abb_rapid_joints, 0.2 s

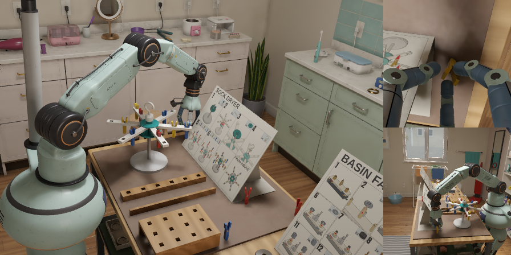R joints -24 53 67 -4 66 -40, 550 233 77, -13 -10 -99, 40 91 -14, 20, tips 0 -18 146, 16 9 147, -15 9 147. Torso joints 320. Base. Camera -153 -1123 910, 41 77 -48, 90 -44 6
MoveAbsJ [-23.7,52.8,66.8,-4.1,65.8,-40.2], vmax, fine, tool0;
g_MoveTo 20.3;
Set_thumb [0.0,-18.4,146.5];
Set_index [15.8,9.0,146.7];
Set_middle [-15.5,8.9,146.8];
Set_torso [320.2];
Set_base [0.0,0.0,0.0];

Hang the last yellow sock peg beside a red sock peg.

g_MoveTo 13.3;
Set_thumb [0.0,-13.4,146.5];
Set_index [10.8,6.0,146.7];
Set_middle [-10.5,5.9,146.8];
